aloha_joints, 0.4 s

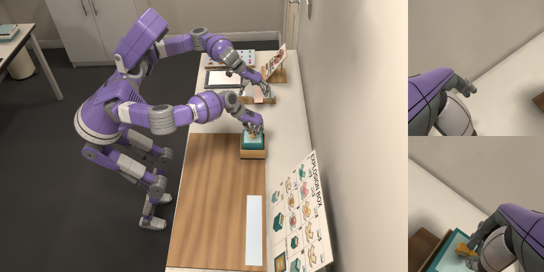R joints -32 142 59 93 78 -52 58, 641 -164 132, -1 0 -100, 100 4 -1, 6, tips 16 35 124, 24 56 125, 7 56 125, -10 43 56. L joints 125 27 -81 88 59 -82 61, 639 56 166, 0 0 -100, -100 0 0, 96, tips 15 12 123, 24 -105 125, 7 -107 125, -10 -40 66. Torso joints 329. Base. Camera 661 -1304 1269, -14 69 -71, 99 11 -10
[2.183, 0.466, -1.411, 1.536, 1.031, -1.427, 1.063, 1.00, 0.015, 0.012, 0.123, 0.024, -0.105, 0.125, 0.007, -0.107, 0.125, -0.010, -0.040, 0.066, -0.551, 2.470, 1.027, 1.616, 1.361, -0.901, 1.018, 0.06, 0.016, 0.035, 0.124, 0.024, 0.056, 0.125, 0.007, 0.056, 0.125, -0.010, 0.043, 0.056, 0.329, 0.000, 0.000, 0.000]

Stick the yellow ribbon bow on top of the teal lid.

[2.183, 0.463, -1.412, 1.532, 1.032, -1.428, 1.064, 1.00, 0.015, 0.012, 0.123, 0.024, -0.106, 0.124, 0.007, -0.107, 0.125, -0.010, -0.041, 0.065, -0.554, 2.469, 1.024, 1.617, 1.355, -0.895, 1.021, 0.00, 0.016, 0.044, 0.121, 0.023, 0.052, 0.124, 0.006, 0.051, 0.123, -0.010, 0.043, 0.056, 0.330, 0.000, 0.000, 0.000]
